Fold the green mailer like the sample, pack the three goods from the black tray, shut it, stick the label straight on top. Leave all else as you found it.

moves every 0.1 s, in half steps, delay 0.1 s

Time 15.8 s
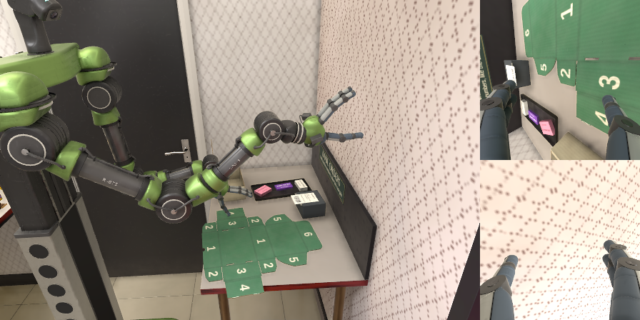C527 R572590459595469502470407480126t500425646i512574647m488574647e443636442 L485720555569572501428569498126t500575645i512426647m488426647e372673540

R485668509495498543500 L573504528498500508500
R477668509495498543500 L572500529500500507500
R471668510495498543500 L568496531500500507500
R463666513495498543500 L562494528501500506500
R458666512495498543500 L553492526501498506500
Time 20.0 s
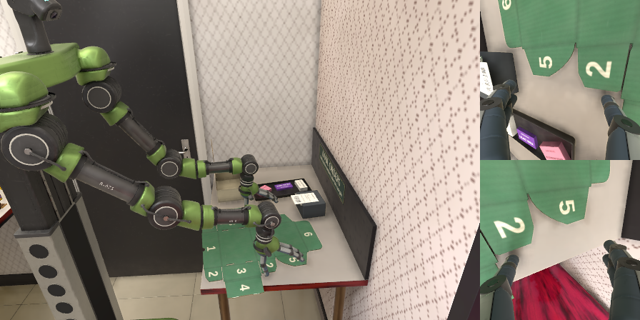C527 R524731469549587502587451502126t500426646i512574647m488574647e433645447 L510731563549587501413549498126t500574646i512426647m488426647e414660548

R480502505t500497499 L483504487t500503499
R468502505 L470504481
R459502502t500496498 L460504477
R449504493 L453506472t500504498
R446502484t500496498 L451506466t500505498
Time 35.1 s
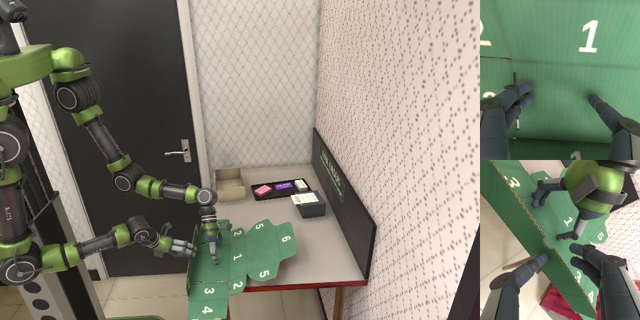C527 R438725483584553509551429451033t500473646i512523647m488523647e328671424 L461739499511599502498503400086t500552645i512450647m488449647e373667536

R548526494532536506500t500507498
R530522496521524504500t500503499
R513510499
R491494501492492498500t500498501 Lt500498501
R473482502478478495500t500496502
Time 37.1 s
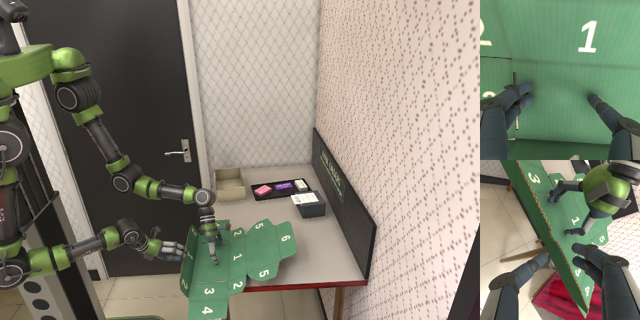C527 R426726480583555513556424467041t500470646i512528647m488528647e322669418 L461739499517598502498503400085t500551645i512450647m488449647e371668537

R446520392488512545500 L489518502510508447500
R462550392489512547500 L489520502510508447500m500501500
R482564397491510547500 L492520502510510447500
R503560412494506541500 L494522501510510447500
R517544429497504534500 L495522503511508449500
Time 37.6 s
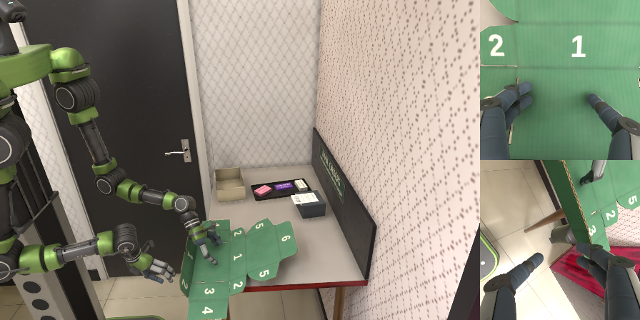C527 R416733457560580502576444468050t500466646i512533647m488533647e314668424 L460738498556583502495506400084t500551645i512450647m488449646e352672541

R532518457499502522500 L496520505510506466500t500500501
R544496480 L498520504
R552482497502500503500 L499520503510500497500t500500501
R554480505504500502500
R556482511508500502500
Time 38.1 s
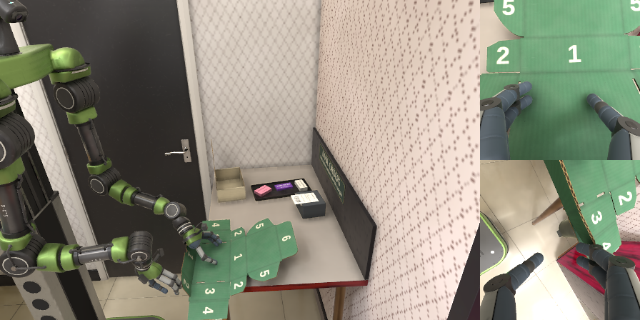C527 R424735450550587503582454467050t500466646i512532647m488533647e325671431 L459738498572570501493509401084t500551646i512450647m488450647e343673543

R554484516509500504500 Lt500501501
R549486526512500504500i500501500
R543488537514500503500i500502500
R532490546514498503500 Lt500502501
R521490550512492504500
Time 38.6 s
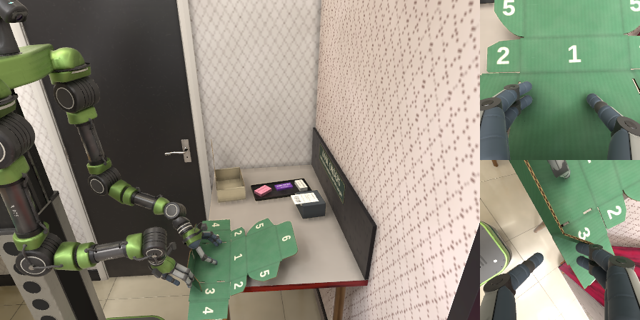C527 R434731455548587510583459463050t500466646i512532647m488533647e336673433 L459738498572570501493509401084t500550646i512450647m488450647e343673543

R509492553508484502500
R502496553504476500500 L502520503
R500500538502480499500 Lt500503500
hold
hold
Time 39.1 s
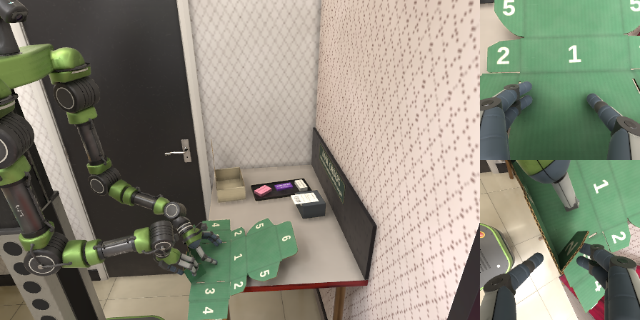C527 R436730466545587519587461471051t500466646i512534647m488533647e342673434 L459738498572570501493509401084t500551646i512450647m488450647e343673543

Lt500503500
hold
hold
Ri500499500
Lt500503500
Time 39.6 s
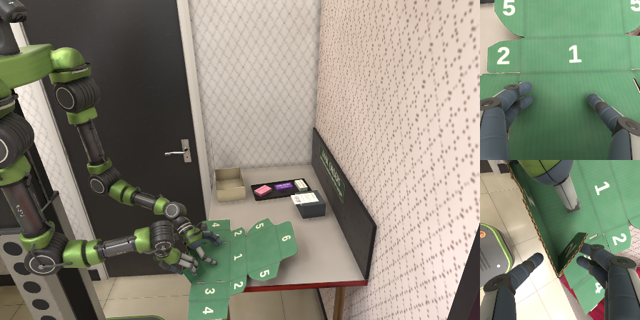C527 R436730466545587520588461472051t500466646i512534647m488533647e342673434 L459738498572570501493509401085t500551646i512450647m488450647e343673543

R503502498
Ri500498500
hold
hold
Ri500498499
Rt500504500i500499500m500495500
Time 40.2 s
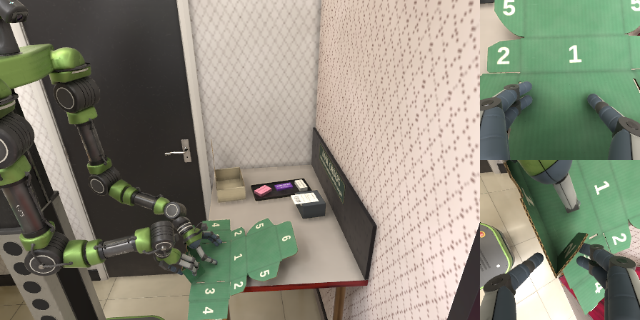C527 R436730466545587520588461472051t500466646i512533647m488533647e342673434 L459738498572570501493509401085t500551645i512450647m488450647e343673543

R502502503498498501500t500505500
R502502508498496501500t500505500i500501500m500494500
R502502511497494502500t500505500m500494500
R502500511497492502500t500505500m500494500
R503500512497492502500t500505500m500494500
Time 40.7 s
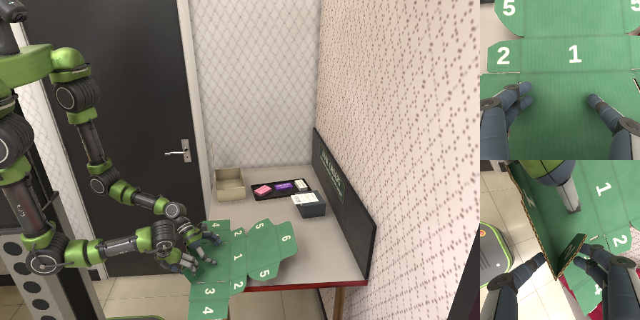C527 R436731467544588520588461474042t500471646i512534647m488527647e343673434 L459738498572570501493509401085t500551645i512450647m488450647e343673543

R503500512497492502500t500505500m500494500
R502502511496492500500t500505500m500494500
R502502511496492500500t500505500m500494500 Lt500504501
R502500511497492502500t500500499m500494500
R503500512497492502500m500494499
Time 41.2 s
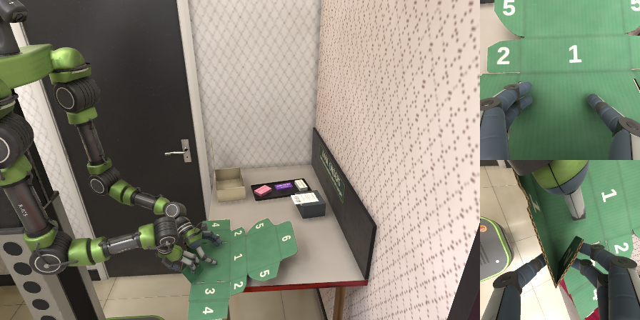C527 R436731469542589519590461481032t500478646i512534646m488518647e345673434 L459738498572570501493509401085t500551645i512450647m488450647e343673543

R502500511498492501500t500511496i500492499m500492497
R501502509498494501500t500523492i500484497m500486494
R501500506498496501500t500530486i500478494m500481491
Rt500520491i500485496m500484493
R503498501t500511496i500492498m500484494
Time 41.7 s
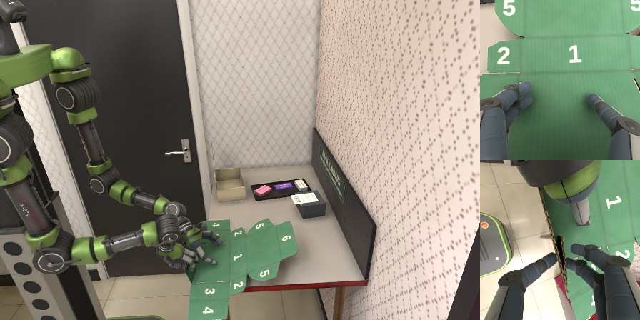C527 R436731471540589520591462486008t500491641i512521644m488510645e347673435 L459738498572570501493509401085t500552646i512450647m488450647e343673543

Rt500511496i500496500m500480491
Rt500514494i500494499m500478490
Rt500516492i500493498m500477489
Rt500518492i500492497m500475488
Ri500492497 Lt500504500
Ri500491497
Ri500491496m500474487
hold
Rt500513494i500493497m500480491
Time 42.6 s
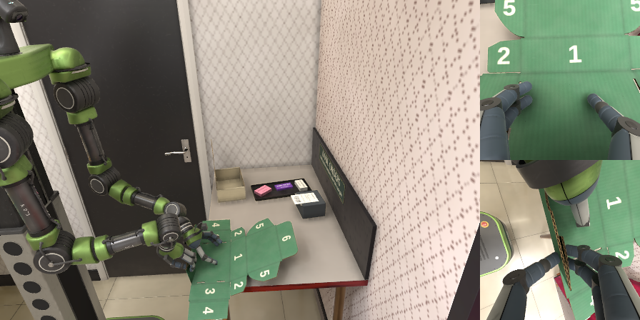C527 R436731471540589520592462487003t500493642i512513643m488511646e347673435 L459738498572570501493509401085t500552646i512450647m488450647e343673543

R500498500t500505498i500498499m500493497
R500492500501502497500t500499500i500501500m500501500
R497480502500502493500t500498500i500502500m500502500
R494468501501502490500t500497499i500503500m500503499
R490462499500502488500t500497499i500504500m500504499
R492462498500504488500t500489501i500510502m500511500
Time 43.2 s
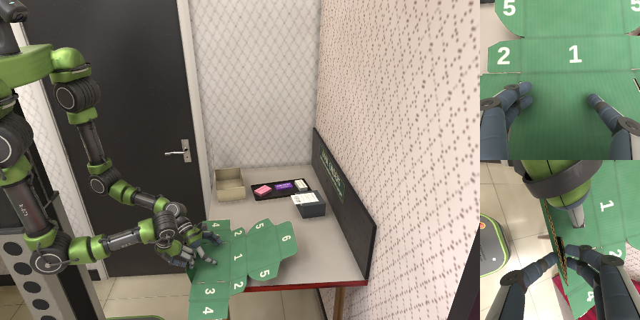C527 R435727472544588520590458486010t500488643i512516643m488514647e345673434 L459738499572570501493509401085t500552646i512450647m488450647e343673543

R490462499500504488500t500487502i500509503m500511500
R493462497503506489500t500487503i500506503
R502464492518522499500t500495502i500500502m500502500
R517468485533538508500t500500501
R532474476544552515500t500502500m500498500 Lt500503500
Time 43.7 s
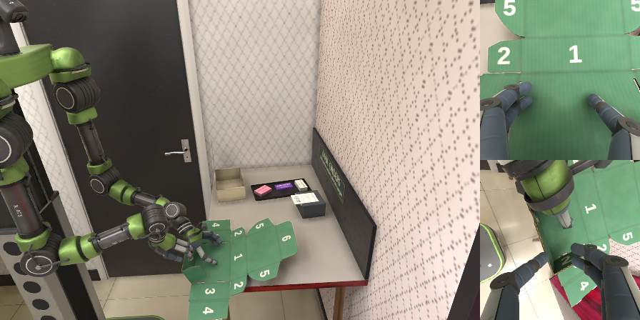C527 R434718471551584520585454475033t500474646i512524647m488525647e339673433 L459738499572570501493509401085t500552646i512450647m488450647e343673543

R545482466550556517500
R556494457551556518500
R567504448550556517500
R579516441550558517500
R590524436550558517500
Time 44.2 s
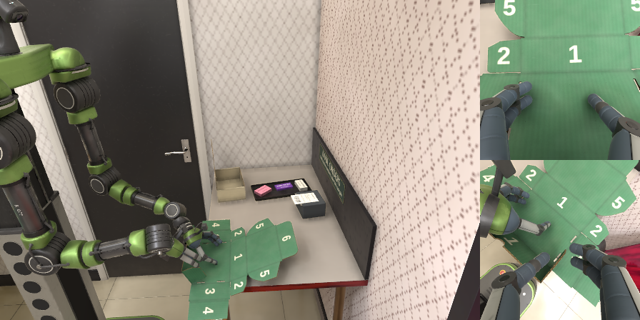C527 R445715463551581529569483429030t500476646i512523647m488523647e343673434 L459738498572570501493509401085t500552645i512450647m488450647e343673543

R600534434549558515500
R606542436549558515500
R609546441549558515500
R607548449549558515500
R604548463549558515500
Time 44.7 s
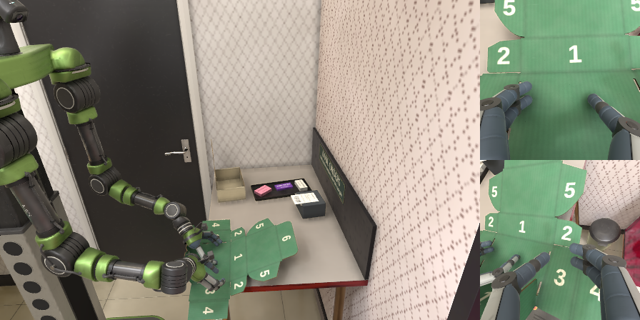C527 R468723449556575536530522407030t500476646i512523647m488523647e358672431 L459738498572570501493509401085t500552645i512450647m488450647e343673543

R595544475546556514500
R581538491541552513500
R561530500534544510500
R537532510522528505500
R515534517
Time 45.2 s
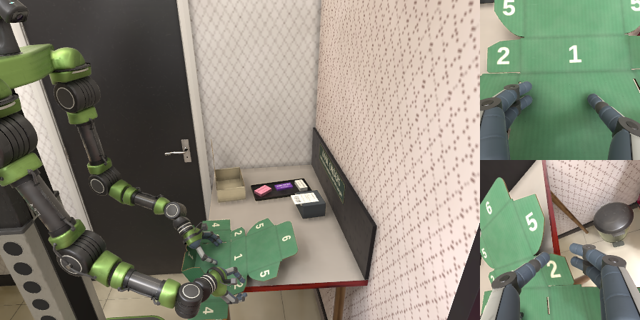C527 R487732445563569536491553416030t500476646i512523647m488523647e373668427 L459738498572570501493509401085t500551645i512450647m488450647e343673543

R505526523
R498514524
R494496520498498501500
R486482516498496504500
R479472512498494504500
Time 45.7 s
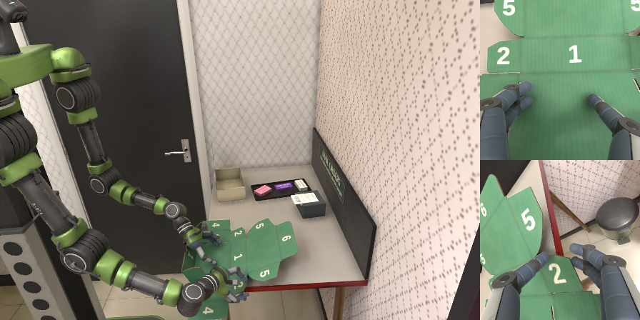C527 R487735449563569536488554417030t500476646i512523647m488523647e375668428 L459738498572570501493509401085t500552645i512450647m488450647e343673543

R478468513497494502500 Lt500504501
R476468522496494500500
R475468532
R474470539493496500500
R477474542489496497500m500498500
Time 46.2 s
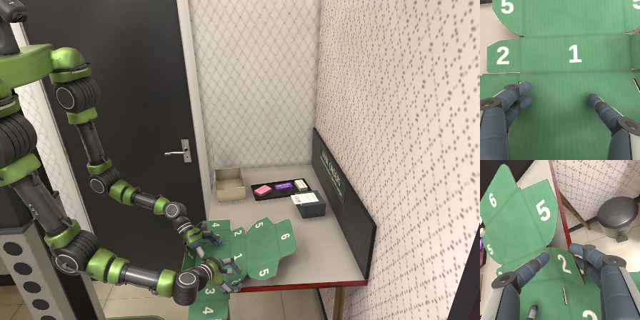C527 R482728454561570536491552415031t500476646i512523647m488525647e367670430 L459738498572570501493509401085t500551646i512450647m488450647e343673543

R479480546486494497500m500497499
R479486550486494497500
R483492553487494498500
R486496553489494497500m500497499
R492504552
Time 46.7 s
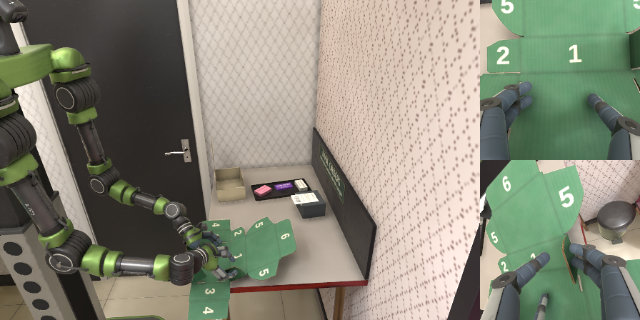C527 R477724465561573531495543410031t500476646i512523647m488524647e359672433 L459738498572570501493509401085t500552646i512450647m488450647e343673543

R496510551496496498500
R503518547499496498500m500497500 Lt500504500
R508522544502494499500
R512524535506494499500
R512526528506496499500
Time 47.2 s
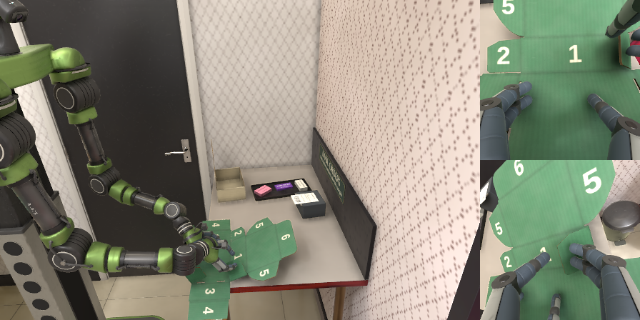C527 R477727476561573532499541409030t500476646i512523647m488522647e360672435 L459738498572570501493509401085t500552646i512450647m488450647e343673543

R513526522506496499500
R510526517506498499500
R509518511506498499500
R503508501503500501500m500501500
R495486489497502502500
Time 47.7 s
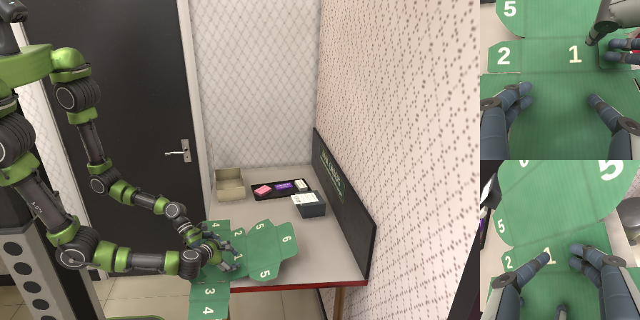C527 R479732480561570537502545411029t500476646i512523647m488521646e365671436 L459738499572570501493509401085t500552646i512450647m488450647e343673543

R489468474492504502500m500502500
R486462462491506501500
R485466453494506501500m500502500 Lt500503500
R491474447497506502500
R496478444501506502500
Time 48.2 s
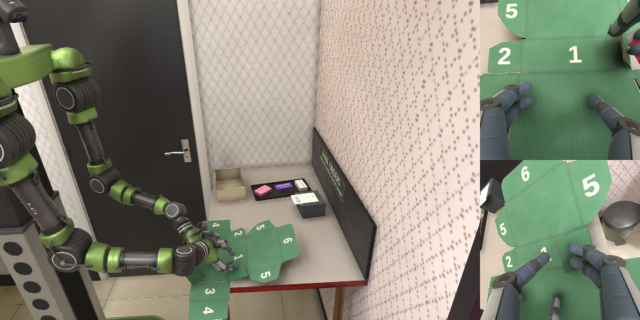C527 R477726473561573531498541409030t500476646i512523647m488522646e360672435 L459738499572570501493509401085t500552646i512450647m488450647e343673543

R488472458
R478460476501502502500
R469448488
R468448494
R478464495
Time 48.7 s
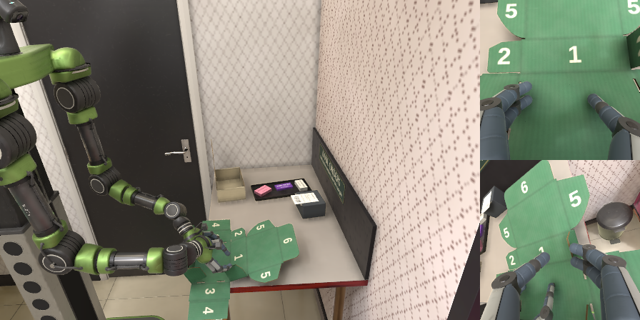C527 R472717466561573530496541409030t500476646i512523647m488523646e353673434 L459738498572570501493509401085t500552645i512450647m488450647e343673543

hold
hold
hold
hold
R473500493495496499500t500496500i500504500m500504500 L503518501506496522500
R445498487487492498500t500488500i500513500m500513500 L504516500506492541500
